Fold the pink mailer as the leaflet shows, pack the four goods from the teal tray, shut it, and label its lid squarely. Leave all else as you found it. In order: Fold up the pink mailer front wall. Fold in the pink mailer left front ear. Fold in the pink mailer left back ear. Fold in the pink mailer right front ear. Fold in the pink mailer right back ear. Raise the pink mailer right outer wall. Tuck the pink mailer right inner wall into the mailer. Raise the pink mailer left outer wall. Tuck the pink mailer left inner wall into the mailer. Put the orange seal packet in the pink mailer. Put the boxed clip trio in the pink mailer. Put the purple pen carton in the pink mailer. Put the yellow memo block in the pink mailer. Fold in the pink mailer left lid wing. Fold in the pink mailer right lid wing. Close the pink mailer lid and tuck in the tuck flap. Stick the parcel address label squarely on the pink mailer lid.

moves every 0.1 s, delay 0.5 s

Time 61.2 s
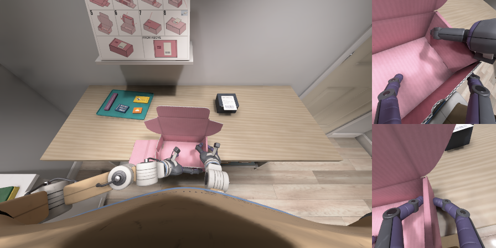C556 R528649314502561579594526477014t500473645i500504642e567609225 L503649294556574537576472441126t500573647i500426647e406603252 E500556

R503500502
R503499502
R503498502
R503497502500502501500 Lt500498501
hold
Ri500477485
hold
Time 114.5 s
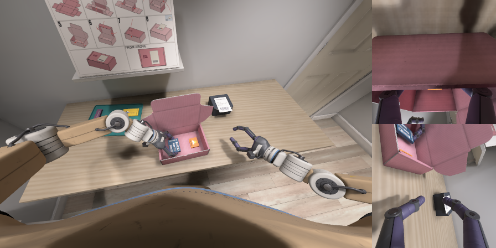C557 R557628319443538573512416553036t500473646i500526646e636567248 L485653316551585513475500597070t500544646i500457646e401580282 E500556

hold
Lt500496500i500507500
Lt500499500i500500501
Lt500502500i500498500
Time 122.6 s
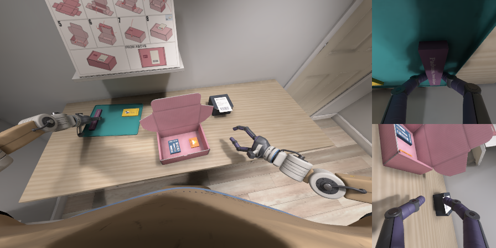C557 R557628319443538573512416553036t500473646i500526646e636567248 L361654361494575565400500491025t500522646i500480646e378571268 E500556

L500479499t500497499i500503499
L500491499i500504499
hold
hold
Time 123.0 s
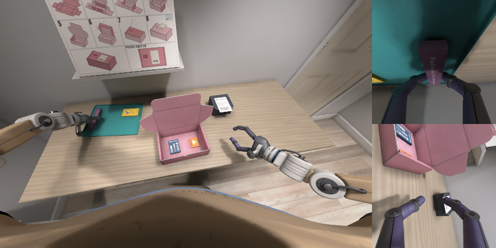C557 R557627319443538573512416553036t500473646i500526646e637567248 L362647360494576565400500491025t500522646i500480646e375568266 E500556

hold
hold
hold
L500498498
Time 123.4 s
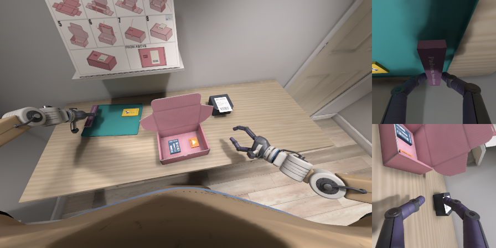C557 R557628319443538573512416553036t500473646i500526646e637567248 L362644360494576565400500491026t500522646i500479646e373565265 E500556

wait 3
L520494482500507500500
L539490465501514500500
L547489457501516500500i500506498
L547489458500516500500t500496499i500507498
L548490459500517500500t500495499i500508498
L548490459500517499500i500509497
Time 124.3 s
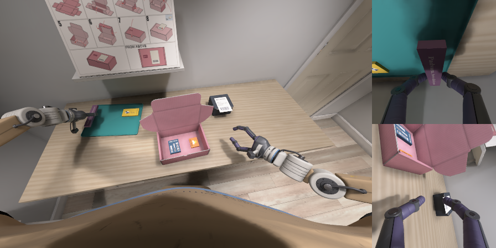C557 R557628319443538573512416553036t500473646i500526646e637567248 L362643360495576565400500492026t500522646i500479646e371564261 E500556

L549489457500517499500t500494498i500510497
L550489456500518499500t500493498i500511497
L552489455500519499500i500510497
L551489457500518500500t500492498i500511497
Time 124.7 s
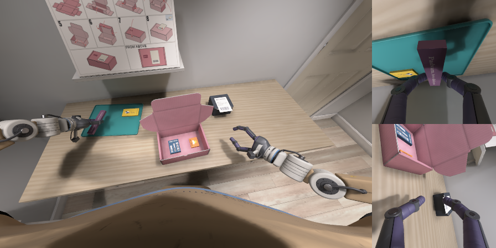C556 R557627320443538573512416553036t500473646i500526646e637567249 L382639343509575565401499515026t500522646i500480646e363557249 E500556

L551489458499518500500
L552490462499518499500
L556492471500519499500
L560493480500519499500t500494498i500510497e508522518
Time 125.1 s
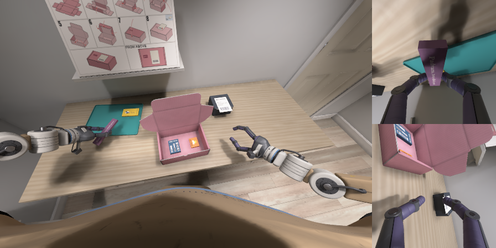C556 R557627320443538573512416553036t500473646i500526646e636567249 L407635323528575560409500542025t500522646i500480646e360550242 E500556

L561495492500519499500t500495498i500508497e514530529
L558497504500518500500t500496499i500507498
L557499511500517500500i500506498
L557500515500516500500i500507498
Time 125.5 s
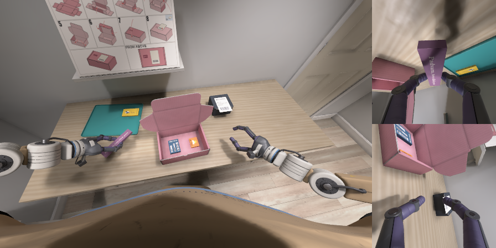C556 R557628320443538573512416553036t500473646i500526646e636567249 L430631307542576550424500565025t500522646i500480646e360551242 E500556

L556500516500515500500t500494498i500508498
L558499517500515500500t500493498i500509497
L556500517500515500500t500492498i500510497
L554503515500515500500i500511496
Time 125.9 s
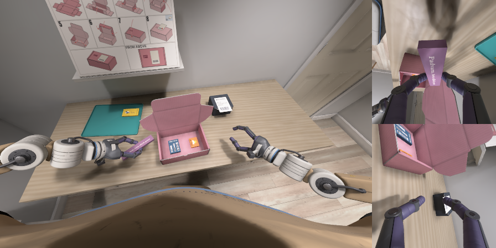C557 R557628320443538573512416553036t500473646i500526646e636567249 L456630307554575537444500583026t500522646i500480646e369565257 E500556

L540514511500511500500e538507526
L521526505500506500500
L507534501
L501536499
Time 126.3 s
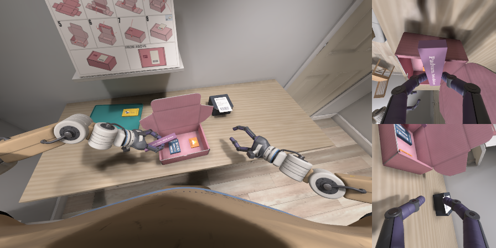C557 R557628319443538573512416553036t500473646i500526646e636567248 L480631315561575524464500593025t500522646i500480646e387575276 E500556

L498526499
L498515499
L498508499t500493498i500509498
L499507499t500496499i500505499
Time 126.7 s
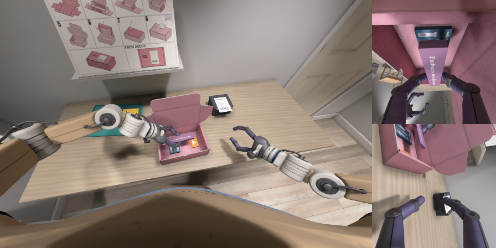C557 R557628319443538573512416553036t500473646i500526646e636567248 L492641318564576516475500597025t500522646i500480646e399579282 E500556

L499504499t500497499i500504499
hold
hold
hold
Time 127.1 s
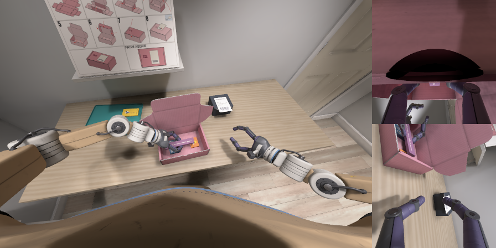C557 R557628319443538573512416553036t500473646i500526646e636567248 L492650318564575516475500597025t500522646i500480646e401583280 E500556

hold
L498500499
hold
hold
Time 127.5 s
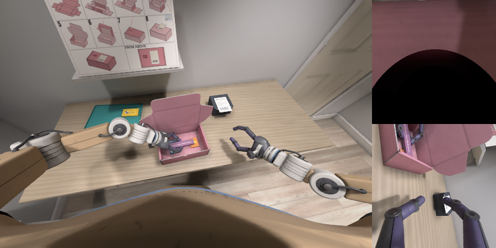C557 R557628319443538573512416553036t500473646i500526646e636567248 L492651318564575516475500597026t500522646i500480647e401583280 E500556

L498499499t500497499
Lt500499500i500501500
Lt500501500i500499500
Lt500503500i500497500
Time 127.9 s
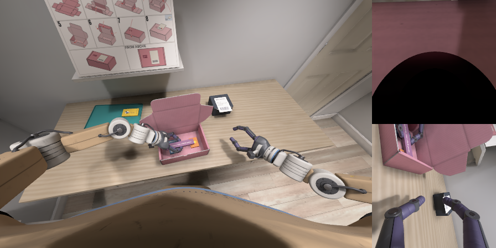C557 R557628319443538573512416553036t500473646i500526646e636567248 L492651318564575517475500597026t500522646i500480647e401583280 E500556

Lt500505500i500495500
Lt500508500i500491500
Lt500506500i500493500
Lt500503500
hold
